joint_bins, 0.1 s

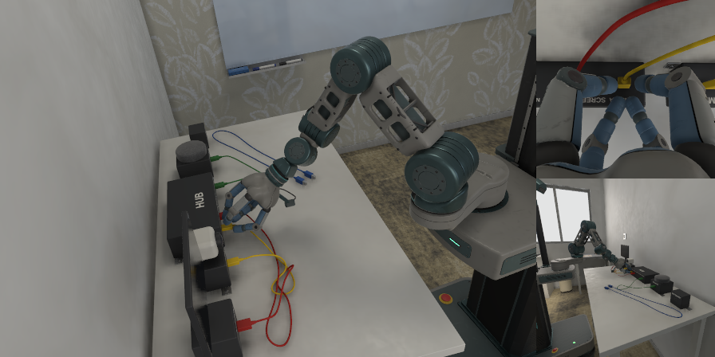R joints -22 83 38 118 -42 -10 -95, 628 -220 65, 80 -8 -60, 49 67 56, 21, tips 0 -27 155, 29 0 156, 0 12 158, -13 0 158. Torso joints 574. Base. Camera 706 645 778, -18 -80 -57, -94 31 -13

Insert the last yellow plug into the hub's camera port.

128 128 128 128 128 128 128 35 128 128 128 128 128 128 128 129 128 128 128 128 128 128 128 128
